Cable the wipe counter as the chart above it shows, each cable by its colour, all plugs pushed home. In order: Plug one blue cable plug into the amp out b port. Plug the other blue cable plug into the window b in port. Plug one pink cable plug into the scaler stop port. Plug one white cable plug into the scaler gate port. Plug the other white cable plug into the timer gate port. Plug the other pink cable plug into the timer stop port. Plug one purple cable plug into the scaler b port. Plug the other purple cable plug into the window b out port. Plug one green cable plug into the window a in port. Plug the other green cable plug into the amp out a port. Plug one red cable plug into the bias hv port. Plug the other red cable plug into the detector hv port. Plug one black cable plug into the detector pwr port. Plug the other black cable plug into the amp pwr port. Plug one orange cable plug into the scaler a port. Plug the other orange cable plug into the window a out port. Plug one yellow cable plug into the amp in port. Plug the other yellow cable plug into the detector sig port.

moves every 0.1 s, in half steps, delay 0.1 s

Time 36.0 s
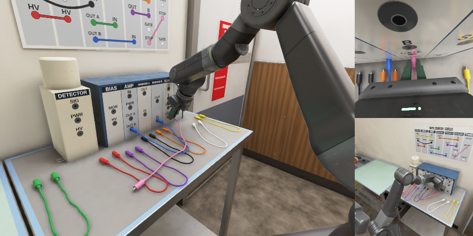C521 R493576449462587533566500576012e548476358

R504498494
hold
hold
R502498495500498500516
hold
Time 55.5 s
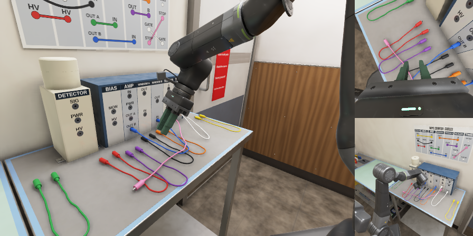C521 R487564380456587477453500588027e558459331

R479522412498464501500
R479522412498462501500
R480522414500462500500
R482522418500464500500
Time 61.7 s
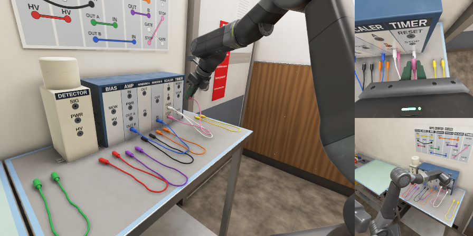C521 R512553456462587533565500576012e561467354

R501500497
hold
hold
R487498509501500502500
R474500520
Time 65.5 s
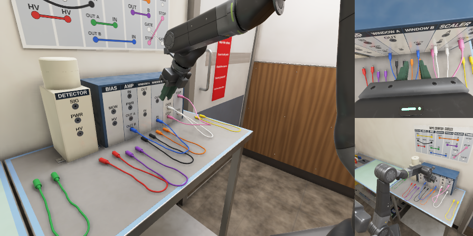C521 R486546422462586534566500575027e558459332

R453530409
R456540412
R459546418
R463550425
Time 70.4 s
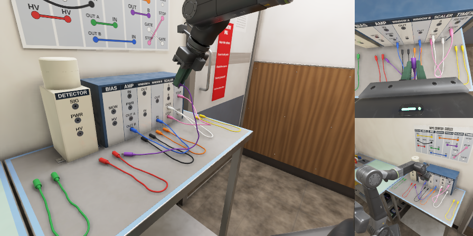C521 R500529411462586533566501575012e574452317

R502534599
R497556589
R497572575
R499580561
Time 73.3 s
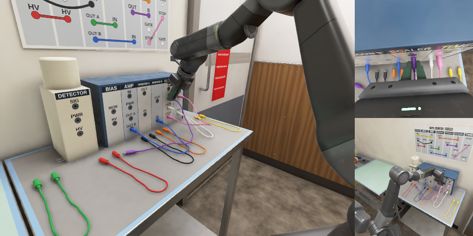C521 R493554449461586533565500576012e553469352

hold
R504500494499500498516
hold
hold
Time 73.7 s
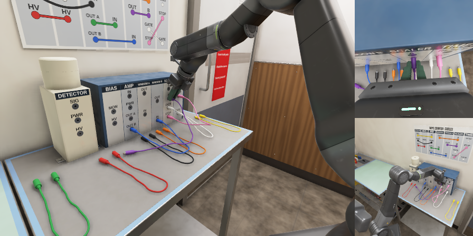C521 R493554449462586534566499576012e553469351

hold
R504498496
hold
R503494496
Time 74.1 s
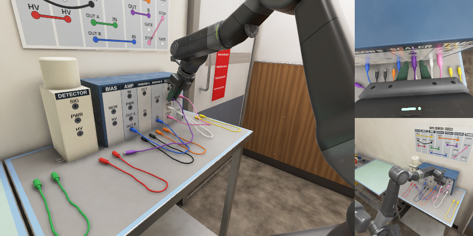C521 R493554449462586534565499576028e553469351

R508478485500498500500
R512462470500492500500
R499462449500480500500
R479474435500470500500
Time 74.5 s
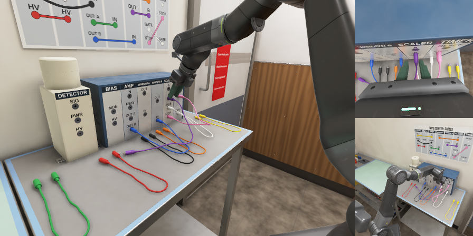C521 R495549444460586532562499579028e555466348

R467486429498464501500
R464492431498462501500
R465496430500462500500
R465500430500462500500
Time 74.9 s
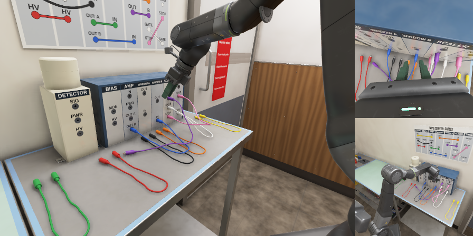C521 R487546429453586520538500592028e557463342

R464502428500462500500
R465504430500464500500
R465506430500464500500
R465510430500462500500
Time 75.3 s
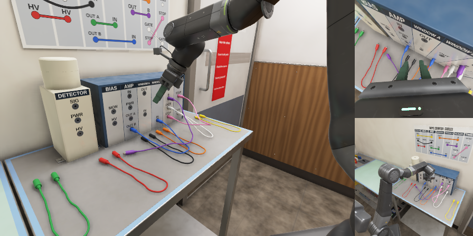C521 R479547414450586506511499599028e556461338

R464518431500462500500
R465526430497464499500
R465532430497464499500
R466538432500462500500
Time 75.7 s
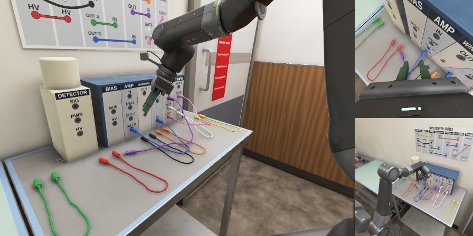C521 R471552399451587491482500598028e553462336

R468544435500464500500
R471544441500468500500
R480532459500478500500
R491516478500490500500
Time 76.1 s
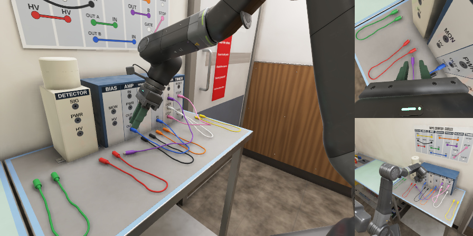C521 R464561386455587479458500591028e546465337

R499506489500496500500
R499504494
hold
hold
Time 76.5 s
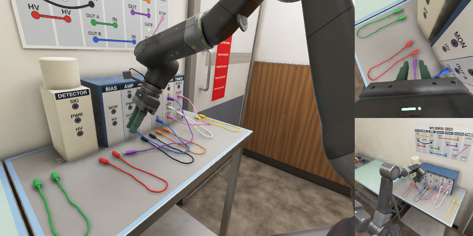C521 R462563384456587478455500589028e544466337

hold
hold
R504498498501498502500
hold
hold
R502498499
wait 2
R501522497498508501500
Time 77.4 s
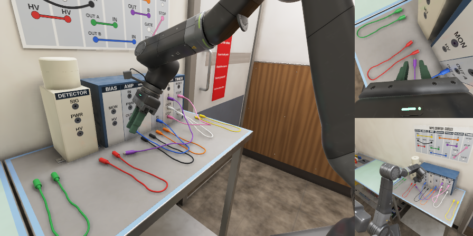C521 R463563384455587478454499589028e544466337

R498546496497514499500
R497566495499514498500
R498574496500512500500
R501568497
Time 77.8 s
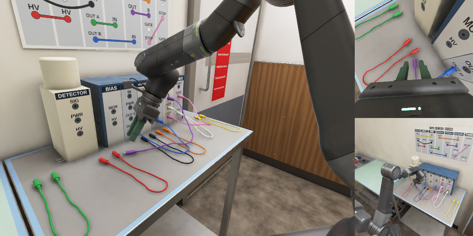C521 R462572383454587480461501592028e541468338

R502550499
R502528499
R502510499
hold
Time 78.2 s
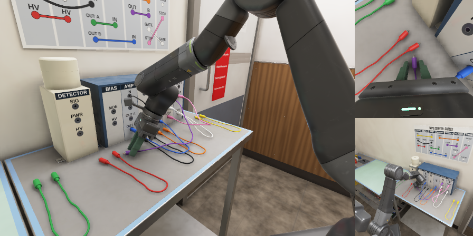C521 R462584383454587481464501593028e537472341

hold
R502500499500500500472
hold
hold
hold
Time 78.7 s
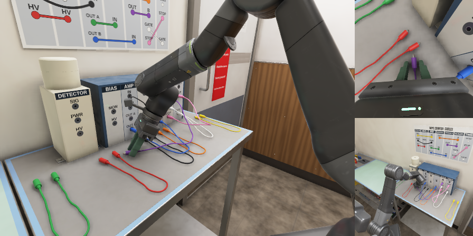C521 R462585384453586482464500593017e537472341

hold
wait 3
R504476496500502500500
R508448494500504500500
R519422493500510500500
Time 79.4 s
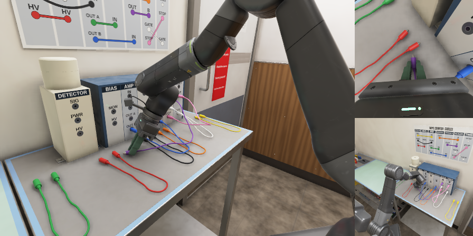C521 R462583383453586482464501593012e538471341

R531410491500518500500
R540406491500524500500
R545408496500526500500
R551412508500528500500
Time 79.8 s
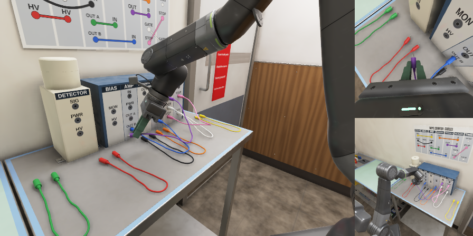C521 R468564382451586488477500597012e550462331

R557416521500532500500
R562422530500534500500
R561428537501534497500
R556438546501536497500
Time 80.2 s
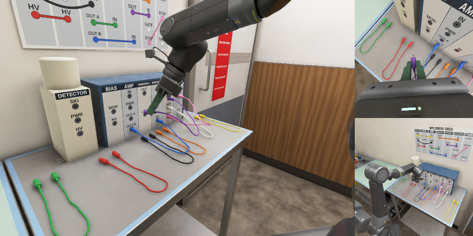C521 R480546386449586500500501600012e565454322

R548448552500536500500
R536462560500534500500
R523478569502534499500
R508498579502536499500
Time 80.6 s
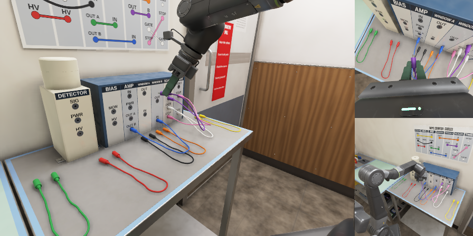C521 R491534398452587513527501596012e571453319

R498518586500536500500
R491540585501534502500
R492558578503530501500
R494568565502526499500
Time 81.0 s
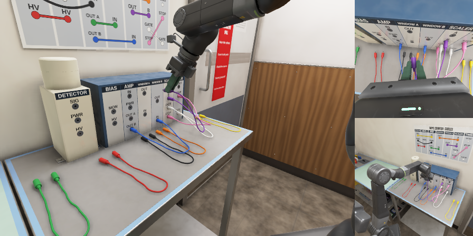C521 R491538416457587525552501586012e564456328

R496568551502520499500
R497550530503512501500
R500526513501506502500
R500510504500504500500
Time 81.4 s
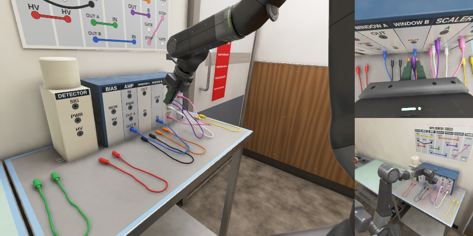C521 R490552428462587532564500577012e556461338

R501504502
R500502500
hold
hold
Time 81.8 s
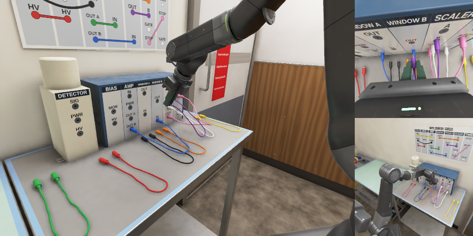C521 R490554429462587533566500575012e555462339

hold
hold
hold
R500498496
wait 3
R489500510
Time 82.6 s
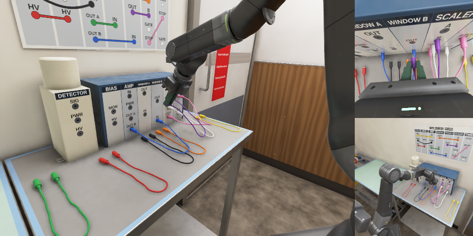C521 R490554429462587533566500576012e555462339

R478498520501500502500
R477500520
R479498517
R482498513503500501500
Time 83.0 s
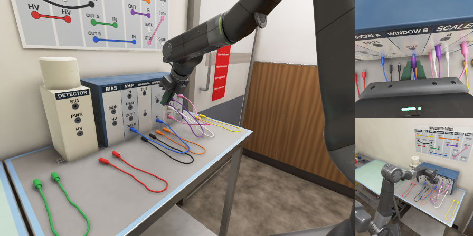C521 R486554433462586533566500576012e553464341

R486498512
R486496512
R482498513502500504500
R481500516
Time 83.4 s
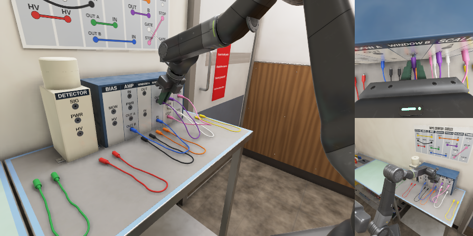C521 R483554435462586533565500576012e550466344

R483500515504500504500
R487500511
R489500510
R496500502503500501500
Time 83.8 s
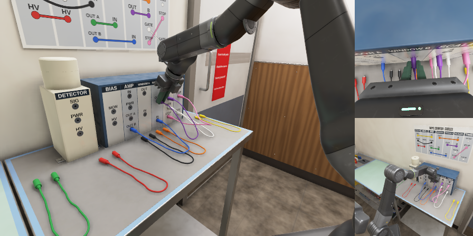C521 R482554436461586533565500576012e549467345

R504500496500500500500
R506500495
R506500495
hold
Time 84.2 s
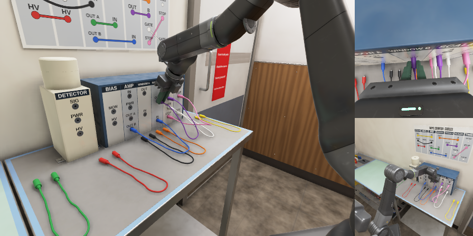C521 R482554436461586533565500576012e550467344

hold
R504500496499500498516
hold
hold
hold
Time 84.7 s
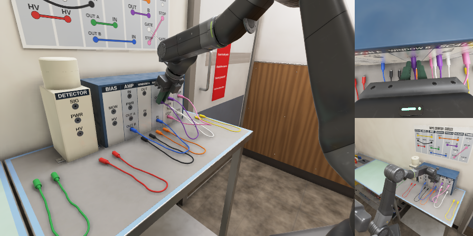C521 R482554436461586533565500576026e550467344

hold
hold
R506488490
R512468479
R498462456
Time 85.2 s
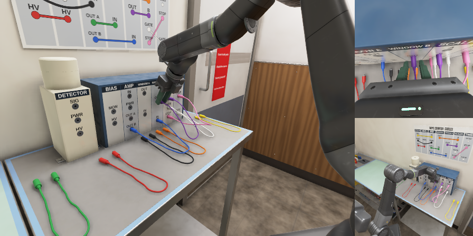C521 R482553435462586533565500576028e551466343

R468474431500502500500
R446488418
R438494415
R436496416
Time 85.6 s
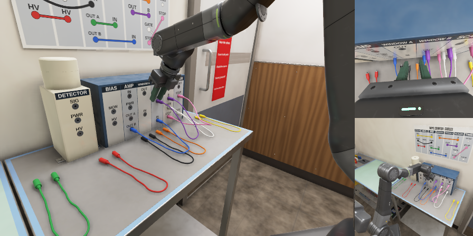C521 R477548422462586533566500575028e552462335

R435494414500502500500
R435496414
R438498415
R438502415
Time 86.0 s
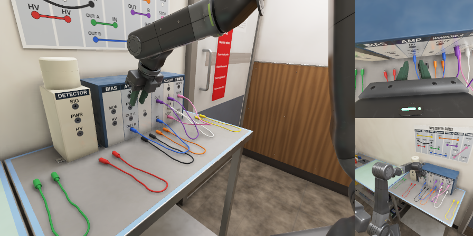C521 R462547403462586534567500574028e548461327

R438504415
R436508416500500500500
R437512417
R439520417
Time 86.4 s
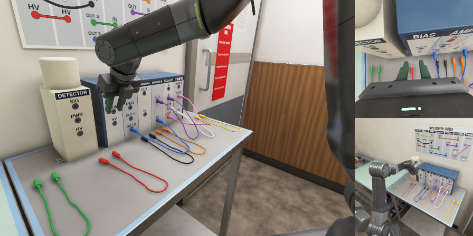C521 R447548385463586534567500574028e542463320

R439522417498502501500
R439526418
R442532419
R444536423
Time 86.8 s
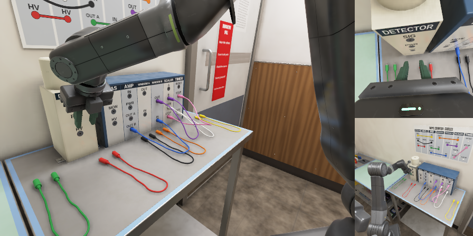C521 R433554367463587534568500574028e532467314

R448538427
R459532444
R477520467
R490508485
